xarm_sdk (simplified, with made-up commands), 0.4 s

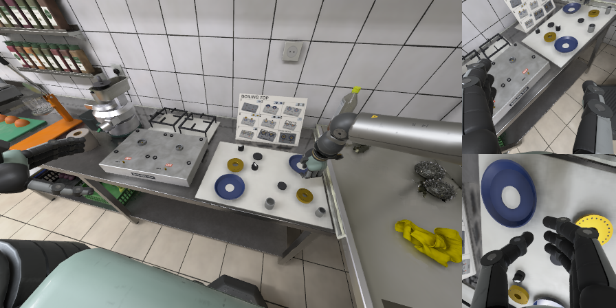R 648 -187 930, 31 -1 -95, -89 -36 -29, 14, tips 0 -17 145, 23 15 147, 0 15 147, -23 15 147. L 279 478 1159, 73 -46 -51, -65 -70 -30, 126, tips 0 76 145, 23 -74 147, 0 -74 147, -23 -74 147. Base. Head 16 45. Camera 131 23 1474, 68 19 -71, 27 -96 0
right.set_servo_cartesian([648.2, -187.1, 929.5, -163.3, -7.1, -69.8])
right.set_gripper_position(95)
right.move_thumb(0.0, -17.2, 145.2)
right.move_index(23.0, 14.6, 146.7)
right.move_middle(0.0, 14.6, 146.7)
right.move_ring(-23.0, 14.6, 146.7)
left.set_servo_cartesian([279.4, 478.0, 1159.3, -149.7, -53.8, -68.4])
left.set_gripper_position(850)
left.move_thumb(0.0, 75.8, 144.9)
left.move_index(23.0, -74.1, 146.5)
left.move_middle(0.0, -74.1, 146.5)
left.move_ring(-23.0, -74.1, 146.5)
base.move(0.0, 0.0, 0.0)
head.move(15.5, 45.1)

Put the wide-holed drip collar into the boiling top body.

right.set_servo_cartesian([664.8, -202.5, 911.1, -160.9, -1.5, -84.5])
right.set_gripper_position(96)
right.move_thumb(0.0, -17.0, 145.3)
right.move_index(23.0, 14.1, 146.0)
right.move_middle(0.0, 14.1, 146.0)
right.move_ring(-23.0, 14.1, 146.0)
left.set_servo_cartesian([279.5, 477.9, 1159.3, -149.6, -53.8, -68.5])
